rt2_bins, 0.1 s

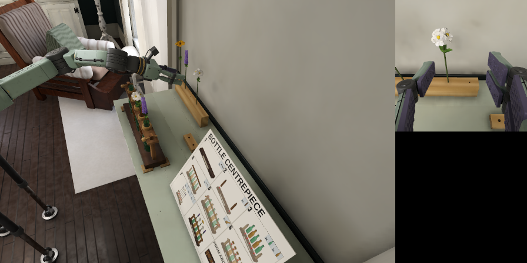R 956 -89 291, 91 0 -41, 1 -100 0, 68. Base. Camera 663 -871 781, 34 63 -70, 91 -41 6

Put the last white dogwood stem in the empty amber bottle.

0 140 136 121 128 128 128 111 128 128 128
